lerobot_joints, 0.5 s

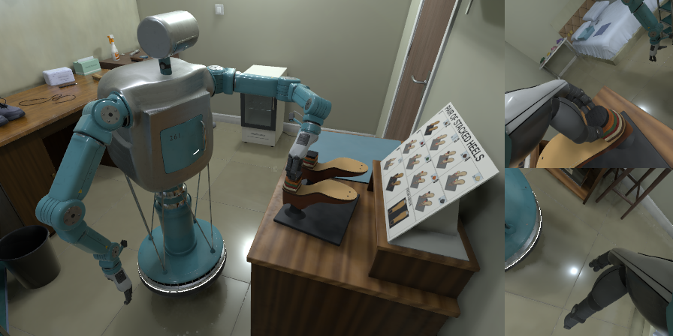R joints 31 50 -117 77 -15 -31 113, 108 -384 426, -49 -14 -86, 86 4 -50, 96, tips 15 -12 123, 21 106 124, 4 106 125. L joints 96 34 -79 79 106 -67 -39, 580 107 933, 0 -1 -100, -18 98 -1, 36, tips 14 -20 124, 24 -71 126, 6 -71 125. Torso joints 222. Base. Camera 959 -606 1476, -52 66 -55, 78 62 1
{"right_j1.pos": 30.5, "right_j2.pos": 50.2, "right_j3.pos": -116.5, "right_j4.pos": 76.5, "right_j5.pos": -14.6, "right_j6.pos": -31.4, "right_j7.pos": 113.3, "right_grip.pos": 100, "right_thumb_x.pos": 15.0, "right_thumb_y.pos": -12.1, "right_thumb_z.pos": 123.0, "right_index_x.pos": 21.2, "right_index_y.pos": 105.7, "right_index_z.pos": 124.2, "right_middle_x.pos": 4.1, "right_middle_y.pos": 106.4, "right_middle_z.pos": 125.3, "left_j1.pos": 95.9, "left_j2.pos": 34.1, "left_j3.pos": -78.8, "left_j4.pos": 79.0, "left_j5.pos": 106.5, "left_j6.pos": -66.6, "left_j7.pos": -39.1, "left_grip.pos": 38, "left_thumb_x.pos": 14.2, "left_thumb_y.pos": -19.5, "left_thumb_z.pos": 124.1, "left_index_x.pos": 23.9, "left_index_y.pos": -70.8, "left_index_z.pos": 125.6, "left_middle_x.pos": 6.1, "left_middle_y.pos": -71.0, "left_middle_z.pos": 125.0, "t1.pos": 221.6, "forward.pos": 0.0, "left.pos": 0.0, "turn_left.pos": 0.0}

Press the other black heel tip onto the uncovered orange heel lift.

{"right_j1.pos": 30.5, "right_j2.pos": 50.2, "right_j3.pos": -116.5, "right_j4.pos": 76.5, "right_j5.pos": -14.6, "right_j6.pos": -31.4, "right_j7.pos": 113.3, "right_grip.pos": 100, "right_thumb_x.pos": 15.0, "right_thumb_y.pos": -12.0, "right_thumb_z.pos": 123.1, "right_index_x.pos": 21.2, "right_index_y.pos": 105.6, "right_index_z.pos": 124.3, "right_middle_x.pos": 4.0, "right_middle_y.pos": 106.3, "right_middle_z.pos": 125.3, "left_j1.pos": 94.8, "left_j2.pos": 34.1, "left_j3.pos": -78.8, "left_j4.pos": 79.0, "left_j5.pos": 106.1, "left_j6.pos": -65.8, "left_j7.pos": -39.9, "left_grip.pos": 23, "left_thumb_x.pos": 15.1, "left_thumb_y.pos": -33.1, "left_thumb_z.pos": 121.4, "left_index_x.pos": 23.6, "left_index_y.pos": -64.0, "left_index_z.pos": 124.3, "left_middle_x.pos": 6.5, "left_middle_y.pos": -65.0, "left_middle_z.pos": 124.0, "t1.pos": 221.6, "forward.pos": 0.0, "left.pos": 0.0, "turn_left.pos": 0.0}
